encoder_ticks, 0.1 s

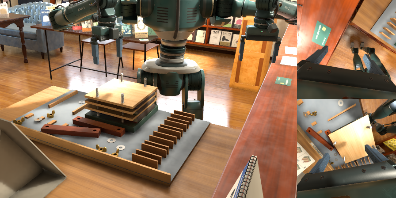R joints 69 62 -53 117 90 -110 3, 392 -284 264, 0 0 -100, -76 64 0, 110. L joints 83 66 -70 118 94 -103 41, 391 286 264, 0 0 -100, -20 -98 0, 110. Torso joints 488. Base. Camera 1513 -167 603, -91 3 -42, 3 100 2
2837,2752,1440,3384,3068,792,2077,110,2992,2794,1251,3387,3114,871,2512,110,488,0,0,2048

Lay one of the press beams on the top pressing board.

2836,2756,1442,3387,3068,794,2077,110,2993,2793,1251,3389,3114,869,2515,110,488,9,0,2073
